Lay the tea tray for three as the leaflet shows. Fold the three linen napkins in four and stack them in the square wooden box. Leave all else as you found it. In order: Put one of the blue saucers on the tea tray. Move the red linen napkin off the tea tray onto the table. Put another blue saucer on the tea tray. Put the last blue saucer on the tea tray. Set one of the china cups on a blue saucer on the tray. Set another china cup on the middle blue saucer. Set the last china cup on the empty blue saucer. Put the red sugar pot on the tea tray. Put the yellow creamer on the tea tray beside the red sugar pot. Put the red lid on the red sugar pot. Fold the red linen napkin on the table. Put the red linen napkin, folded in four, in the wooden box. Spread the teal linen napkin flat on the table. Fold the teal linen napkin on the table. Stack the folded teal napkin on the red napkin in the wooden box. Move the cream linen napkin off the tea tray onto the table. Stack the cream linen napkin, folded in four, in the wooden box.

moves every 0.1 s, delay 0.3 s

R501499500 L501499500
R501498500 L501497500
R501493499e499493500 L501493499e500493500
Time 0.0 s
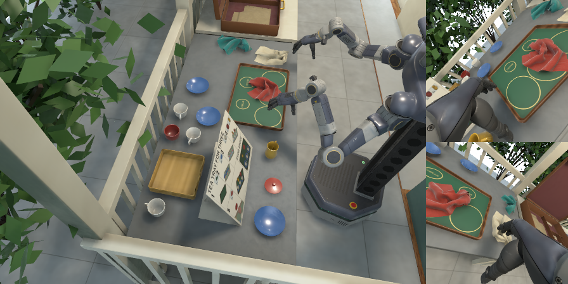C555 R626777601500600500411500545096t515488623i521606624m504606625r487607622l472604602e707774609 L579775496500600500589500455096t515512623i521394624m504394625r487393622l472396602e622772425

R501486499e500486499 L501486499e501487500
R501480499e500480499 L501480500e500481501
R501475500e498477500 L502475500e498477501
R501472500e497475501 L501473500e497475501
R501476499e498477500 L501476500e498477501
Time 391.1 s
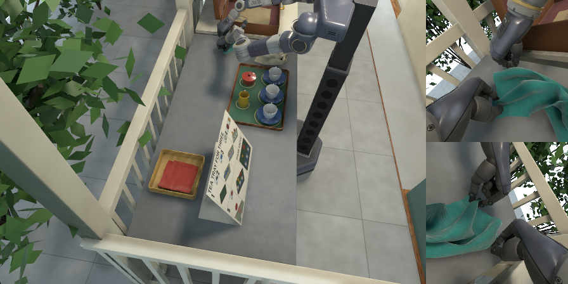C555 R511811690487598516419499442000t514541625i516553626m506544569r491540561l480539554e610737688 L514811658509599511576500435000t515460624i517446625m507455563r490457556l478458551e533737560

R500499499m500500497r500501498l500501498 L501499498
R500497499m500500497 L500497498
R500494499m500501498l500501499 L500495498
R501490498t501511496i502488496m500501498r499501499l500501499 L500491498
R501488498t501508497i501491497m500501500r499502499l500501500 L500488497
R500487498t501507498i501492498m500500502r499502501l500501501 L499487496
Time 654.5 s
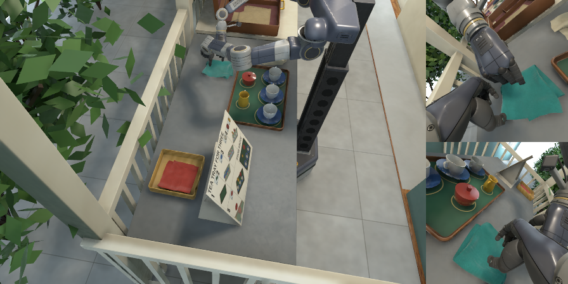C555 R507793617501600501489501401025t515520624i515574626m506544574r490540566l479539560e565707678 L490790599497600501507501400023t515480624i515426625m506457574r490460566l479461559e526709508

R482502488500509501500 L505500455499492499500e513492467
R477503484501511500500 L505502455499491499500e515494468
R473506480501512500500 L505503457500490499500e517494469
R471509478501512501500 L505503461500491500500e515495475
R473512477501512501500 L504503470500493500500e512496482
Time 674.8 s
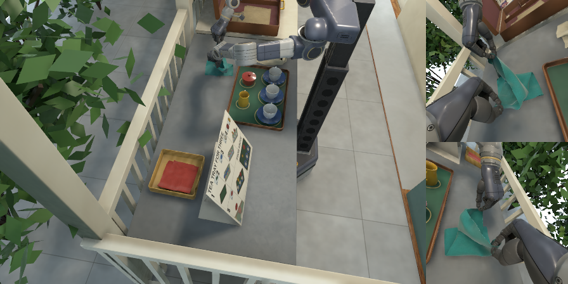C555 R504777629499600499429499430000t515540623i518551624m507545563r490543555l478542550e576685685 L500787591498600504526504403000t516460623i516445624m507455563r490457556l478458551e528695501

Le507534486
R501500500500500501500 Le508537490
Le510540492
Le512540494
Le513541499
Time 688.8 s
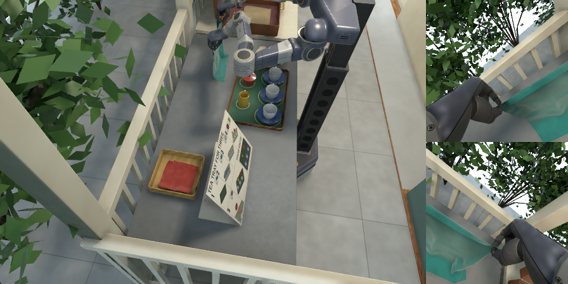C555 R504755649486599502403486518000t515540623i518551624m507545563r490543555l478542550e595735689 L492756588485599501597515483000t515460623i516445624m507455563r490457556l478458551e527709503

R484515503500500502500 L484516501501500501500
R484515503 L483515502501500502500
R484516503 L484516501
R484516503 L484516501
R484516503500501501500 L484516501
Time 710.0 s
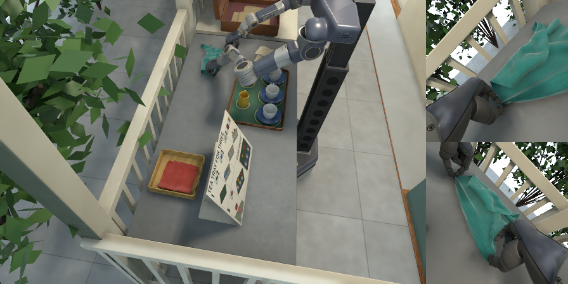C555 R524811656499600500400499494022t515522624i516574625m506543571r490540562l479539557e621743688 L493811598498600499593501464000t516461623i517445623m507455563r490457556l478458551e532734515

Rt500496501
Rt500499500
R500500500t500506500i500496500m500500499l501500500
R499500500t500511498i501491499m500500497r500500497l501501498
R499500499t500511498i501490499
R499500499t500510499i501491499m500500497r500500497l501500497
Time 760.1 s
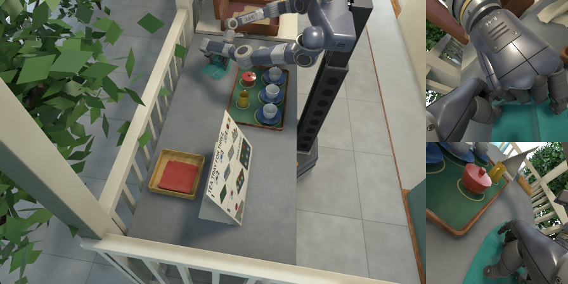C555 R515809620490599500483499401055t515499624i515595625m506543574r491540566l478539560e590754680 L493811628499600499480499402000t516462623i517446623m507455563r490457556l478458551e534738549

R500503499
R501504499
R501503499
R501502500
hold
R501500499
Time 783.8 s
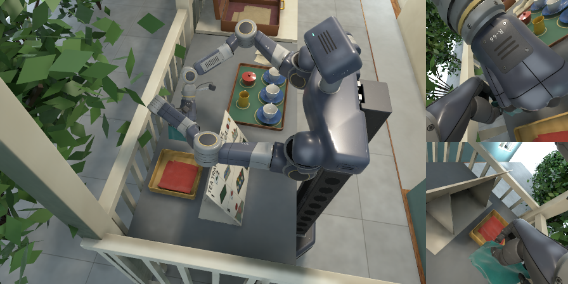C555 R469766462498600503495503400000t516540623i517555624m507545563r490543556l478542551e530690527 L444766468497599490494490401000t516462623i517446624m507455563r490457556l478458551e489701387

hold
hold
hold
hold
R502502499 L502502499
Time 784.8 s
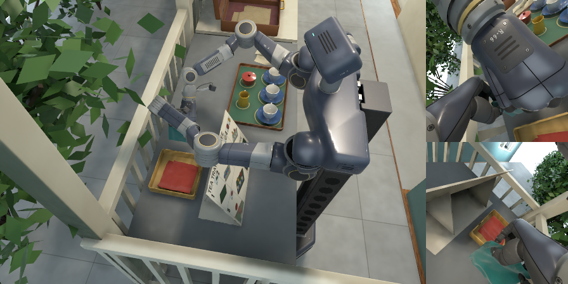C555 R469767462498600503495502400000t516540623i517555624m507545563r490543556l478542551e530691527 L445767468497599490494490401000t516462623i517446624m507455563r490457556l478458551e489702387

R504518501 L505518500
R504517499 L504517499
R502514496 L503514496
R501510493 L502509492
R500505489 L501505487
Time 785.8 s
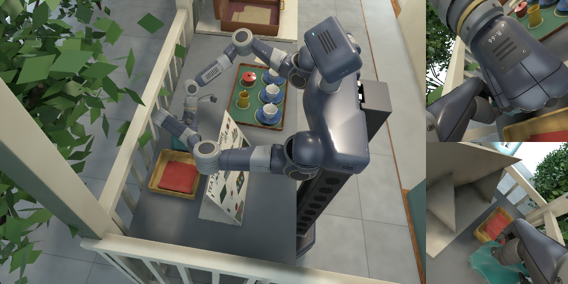C555 R470782457498600503495503400000t516540623i517555624m507545563r490543556l478542551e526699523 L446781462497599490494490401000t516462623i517446624m507455563r490457556l478458551e489709382

R499500483 L499500483e500501489
R498500483 L499500483e499501491
R498501483 L499501483
R498502484 L499502484
R499503485 L499502486
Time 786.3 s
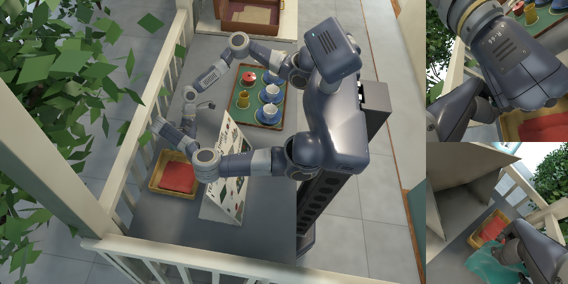C555 R468782448498600503495503400000t516540623i517555624m507545563r490543556l478542551e522699517 L444782453497599490494490401000t516462623i517446624m507455563r490457556l478458551e488708374

R499504486 L499503486
R498504487 L499504486
R498504487e494502487 L499505486
R499504487 L499504487
R500504488 L499503488
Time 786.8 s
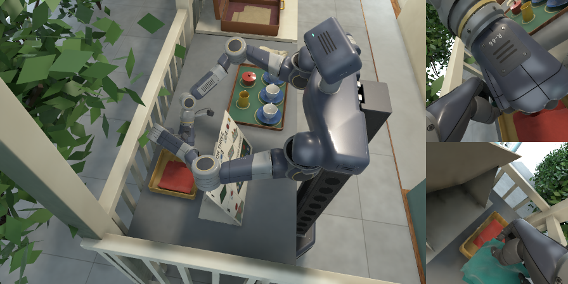C555 R466784439498600503495503400000t516540623i517555624m507545563r490543556l478542551e518702511 L442784445497599490494490401000t516462623i517446624m507455563r490457556l478458551e489710368

R500503492 L500503491
R500501495 L500502494
R500500498 L501500497
hold
hold
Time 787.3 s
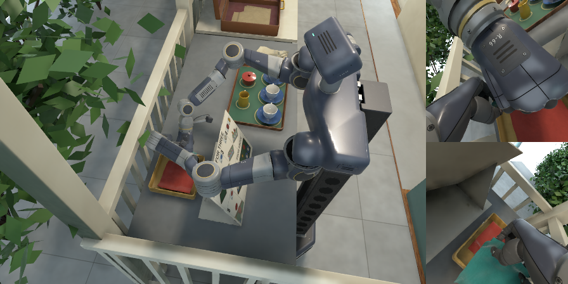C555 R465786434498600503495503400000t516540623i517555624m507545563r490543556l478542551e516703507 L441786439497599490494490401000t516462623i517446624m507455563r490457556l478458551e489711365

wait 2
R501500498 L501500499
R500502496 L500501496
R499503493 L499503493
R499504491 L499504490
R498505489 L499505489e501502497
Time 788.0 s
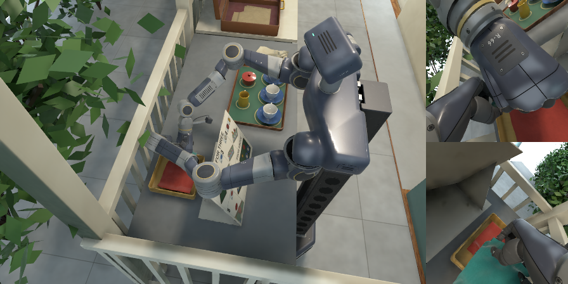C555 R465787433498600503495503400000t516540623i517555624m507545563r490543556l478542551e516704506 L441786439497599490494490401000t516462623i517446624m507455563r490457556l478458551e489712364

R498506488 L498505488e500502499
R498506488 L497505488
R498506489 L499506488
R498506489 L499506489
R498505489 L498505489
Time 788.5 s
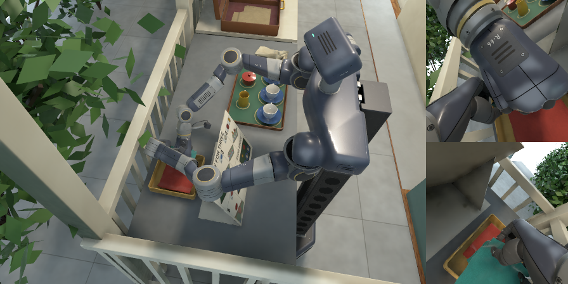C555 R463790428498600503495503400000t516540623i517555624m507545563r490543556l478542551e514707500 L439789433497599490494490401000t516462623i517446624m507455563r490457556l478458551e490713361

R499505490 L498505490
R499506492 L499505491
R499506492 L499505491
R498505492e498503486 L499506491
R498505492e498504486 L499506492
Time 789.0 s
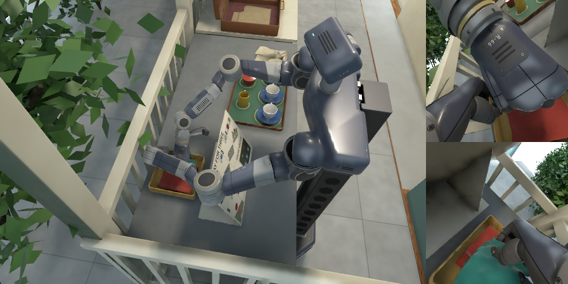C555 R461794421498600503495503400000t516540623i517555624m507545563r490543556l478542551e513711494 L438793427497599490494490401000t516462623i517446624m507455563r490457556l478458551e491716359

R498505492 L499505492
R500505493 L499504492
R499505494 L499504493
R500505494 L500505494
R500505494 L500505494
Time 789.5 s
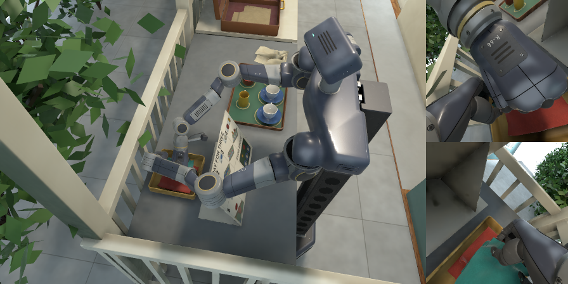C555 R459797417498600503495503400000t516540623i517555624m507545563r490543556l478542551e512713488 L436796422497599490494490401000t516462623i517446624m507455563r490457556l478458551e492718358

R499504494 L500505494
R500504494 L500504494
R500504494 L500504494
R500504496 L500504495
R500503497 L501503497
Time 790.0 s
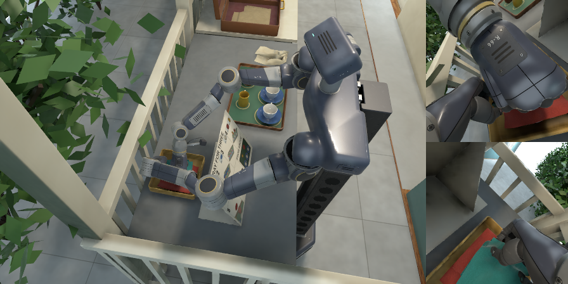C555 R458800413498600503495503400000t516540623i517555624m507545563r490543556l478542551e512716483 L435799418497599490494490401000t516462623i517446624m507455563r490457556l478458551e492720357

R501502498 L501501499
hold
hold
hold
hold
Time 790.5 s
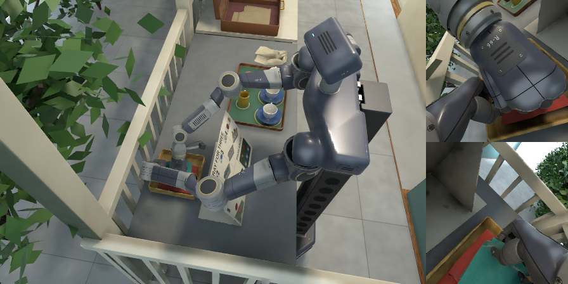C555 R458802411498600503495503400000t516540623i517555624m507545563r490543556l478542551e512718480 L434801416497599490494490401000t516462623i517446624m507455563r490457556l478458551e493722358

hold
R502498501
hold
L502499500
Le498497503
R501499501
hold
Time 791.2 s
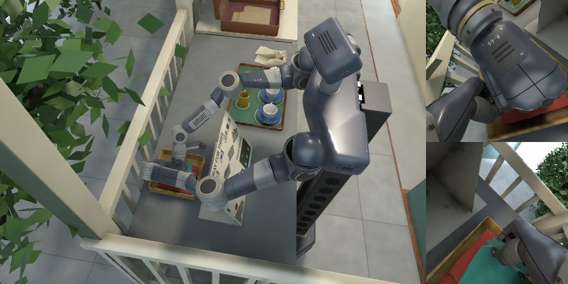C555 R458802411498600503495503400000t516540623i517555624m507545563r490543556l478542551e512718480 L434801416497599490494490401000t516462623i517446624m507455563r490457556l478458551e493722358

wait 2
R502500500 L502500500
R503502499 L503501499
R503502499 L503502498
R503502499 L503503499
R503502499 L503502499
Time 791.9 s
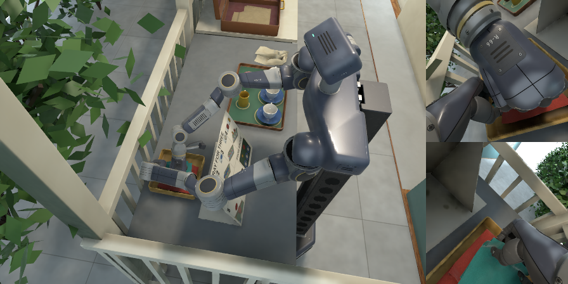C555 R458802411498600503495503400000t516540623i517555624m507545563r490543556l478542551e512719480 L435802416497599490494490401000t516462623i517446624m507455563r490457556l478458551e492721357

R503502499 L502501499
L502500499
hold
hold
Lt500494498
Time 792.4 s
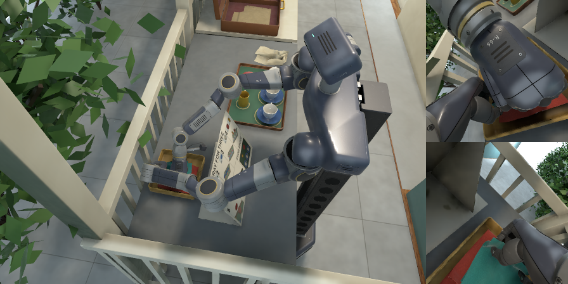C555 R458804410498600503495503400000t516540623i517555624m507545563r490543556l478542551e512720479 L435803415497599490494490401000t516462623i517446624m507455563r490457556l478458551e493722357

Rt500501500i500499500m500500502r500499502l500499501 Lt500498499i500501500m499500502r500501502l501501501
Rt499493501i499506501m500499507r500499503l501499503 Lt500506500i499493501m499501504r500501504l501501503
Rt499487501i498510501r500497508l501498507 Lt500511501i499488501m500503508r500502508l500502504
Rt499487501i498510501m499499508r500499505l501499505 Lt500511501i499488501m500501509r500501505l501502507
Rt500492501l500499503 Li499493501
Rr500500502l500500502 Lr500500502
Ri500501500m500501502 Lm500500502l500500501
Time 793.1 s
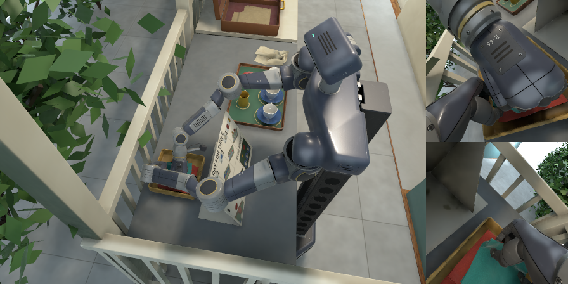C555 R458804410498600503495503400006t515532624i516563625m507543569r490541561l479540556e512720479 L435803415497599490494490401006t516469624i516438625m506457569r490459562l478460555e493722356

Rr500500502l500500502 Lm500500501r500500502
Rr500500502
Lr500501501
Rr500499501
hold
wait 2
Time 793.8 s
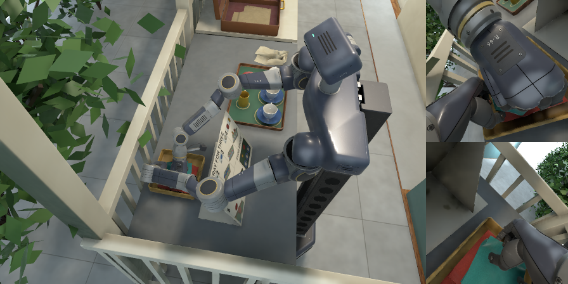C555 R458804410498600503495503400014t515527625i515567625m506544574r490540566l478539559e512720479 L435803415497599490494490401013t515473624i515433626m506457574r490460566l479461559e493722356

L502499501
hold
L502499501
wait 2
R502499500
R501498499 L501498499
R501497497 L501497497
R500496496 L501496496
R500495496 L501495495
R500495496 L500495495
R500494496 L500494496
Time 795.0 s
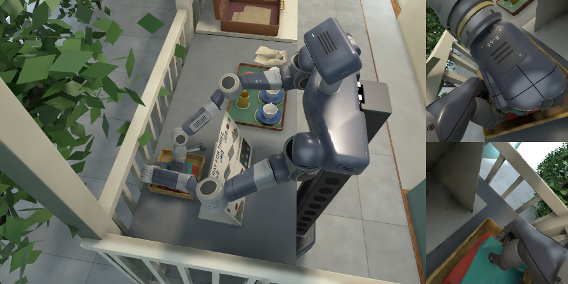C555 R458803409498600503495503400014t515527625i515567625m506544574r490540566l478539559e512719478 L435802414497599490494490401013t515473624i515433626m506457574r490460566l479461559e493721356

R501493496 L501493497
R502492498 L501492497
R502492500 L502491499
R502490503 L503490503
R503489506 L503489506
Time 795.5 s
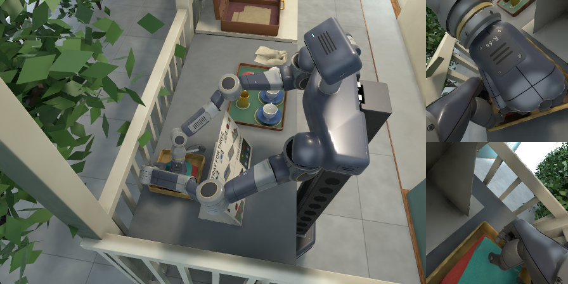C555 R458800406498600503495503400014t515527625i515567625m506544574r490540566l478539559e512718476 L434799411497599490494490401013t515473624i515433626m506457574r490460566l479461559e493720353

R504488509 L504488509
R505489512 L505488512
R506489514 L505489514
R506489516 L505490516e496492508
R506490518 L506490518
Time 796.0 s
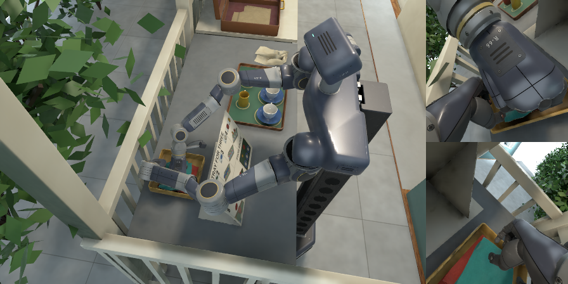C555 R459794410497600503495503400014t515527625i515567625m506544574r490540566l478539559e511714483 L436793415497599490494490401013t515473624i515433626m506457574r490460566l479461559e493717352

R506491519 L506491520
R506492519 L505492520
R505492517 L505492518
R504493513 L504494513
R503496508 L503496508
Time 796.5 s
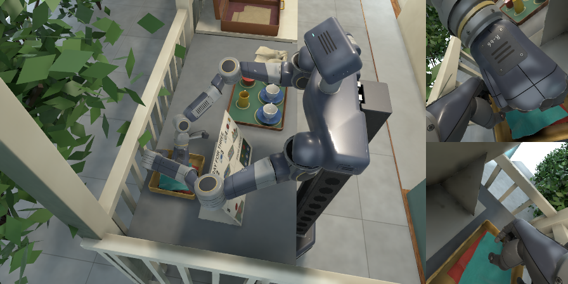C555 R462789420497600503495503400014t515527625i515567625m506544574r490540566l478539559e512709494 L438789425497599490494490401013t515473624i515433626m506457574r490460566l479461559e491713356

R502498504
L502499501
hold
hold
hold
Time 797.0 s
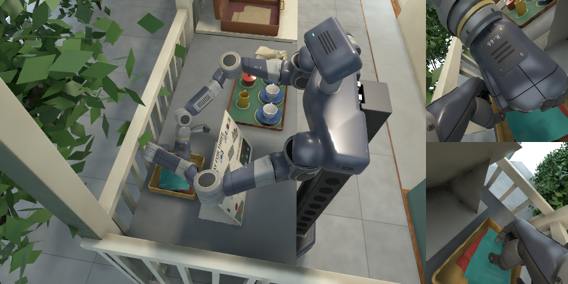C555 R462788423498600503495503400014t515527625i515567625m506544574r490540566l478539559e513708498 L439788428497599490494490401013t515473624i515433626m506457574r490460566l479461559e491712358

hold
R503495503 L502495503
R503490506 L503490506
R504483511 L504483511e497489506
R505478515e504483513 L505478515e497486507
R506475518 L506475518e496486510
R506475521 L507474521e497487511
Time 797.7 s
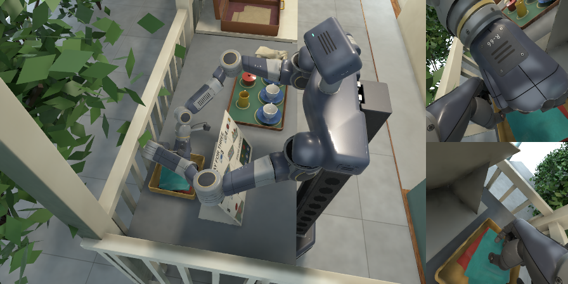C555 R463784425498600503495503400014t515527625i515567625m506544574r490540566l478539559e514705501 L440784431497599490494490401013t515473624i515433626m506457574r490460566l479461559e490710358

R507478526 L507477526e496490517
R508481531 L507481532e496491523
R508484536 L507485538e496492530
R508487540 L507487541
R508489540 L507490539
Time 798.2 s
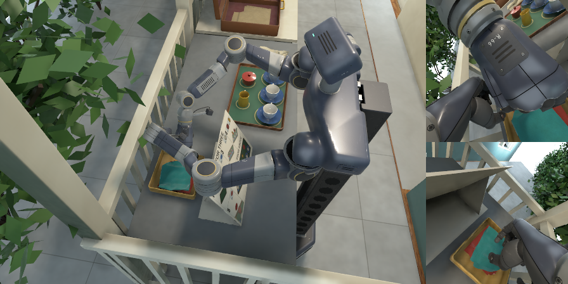C555 R467771440497600503495502400014t515527625i515567625m506544574r490540566l478539559e520696513 L443771446497599490494490401013t515473624i515433626m506457574r490460566l479461559e488702365

R507490536 L507490535
R505492526e511495513 L505492526
R504494516e506497507 L504495516
R502497507e503499503 L502497506
Re499501499
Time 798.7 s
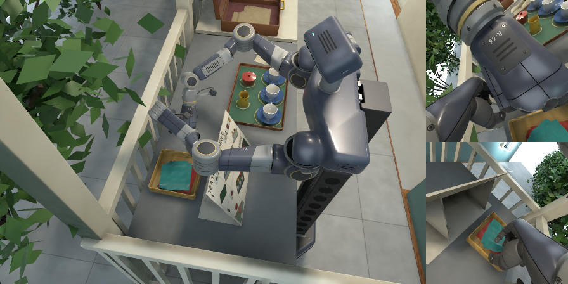C555 R470766458497600502495502400014t515527625i515567625m506544574r490540566l478539559e529693526 L446766464497599490494490401013t515473624i515433626m506457574r490460566l479461559e488701381

L501499499
hold
hold
hold
R501500499 L501500498
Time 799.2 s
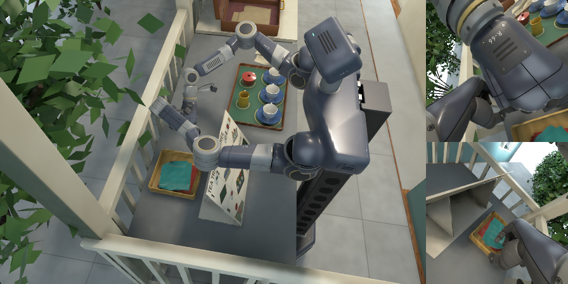C555 R470765460498600503495503400014t515527625i515567625m506544574r490540566l478539559e530692527 L446765466497599490494490401013t515473624i515433626m506457574r490460566l479461559e488700383

R501500498
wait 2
L502499499
hold
B499497500
B495487500
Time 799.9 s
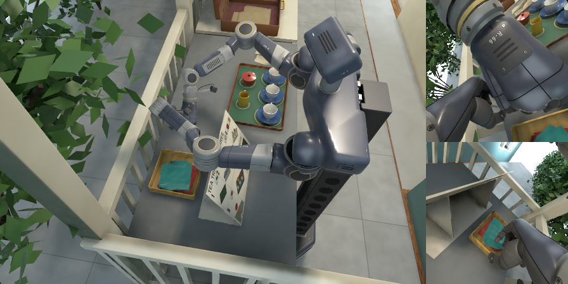C555 R470766460498600503495503400014t515527625i515567625m506544574r490540566l478539559e530692527 L446766465497599490494490401013t515473624i515433626m506457574r490460566l479461559e488701383

B490474500
B485462500
B481453499
B478447498
B478445499
